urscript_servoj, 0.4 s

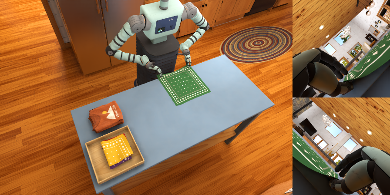R joints -7 48 -56 126 -69 -53 118, 319 -140 856, 73 22 -64, 61 18 77, 16, tips 13 24 105, 18 53 105, 3 53 106. L joints 1 51 -67 126 -61 -67 122, 314 140 855, 74 -20 -65, -62 17 -76, 16, tips 13 -24 105, 18 -53 105, 3 -54 105. Torso joints 280. Base. Camera 1230 -733 2098, -50 26 -82, 42 91 3
servoj([-0.1170, 0.8388, -0.9732, 2.1933, -1.1966, -0.9326, 2.0539]) # right
rq_move(203) # right
set_thumb([0.013, 0.024, 0.105]) # right
set_index([0.018, 0.053, 0.105]) # right
set_middle([0.003, 0.053, 0.106]) # right
servoj([0.0250, 0.8981, -1.1631, 2.2047, -1.0721, -1.1734, 2.1290]) # left
rq_move(203) # left
set_thumb([0.013, -0.024, 0.105]) # left
set_index([0.018, -0.053, 0.105]) # left
set_middle([0.003, -0.054, 0.105]) # left
set_torso([0.280])
set_base([0.000, 0.000, 0.0000])

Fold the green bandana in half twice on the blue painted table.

rq_move(223) # right
set_thumb([0.013, 0.030, 0.103]) # right
set_index([0.017, 0.050, 0.104]) # right
set_middle([0.003, 0.049, 0.104]) # right
servoj([0.0238, 0.8977, -1.1638, 2.2046, -1.0741, -1.1741, 2.1301]) # left
rq_move(226) # left
set_thumb([0.013, -0.031, 0.103]) # left
set_index([0.018, -0.049, 0.104]) # left
set_middle([0.003, -0.051, 0.105]) # left
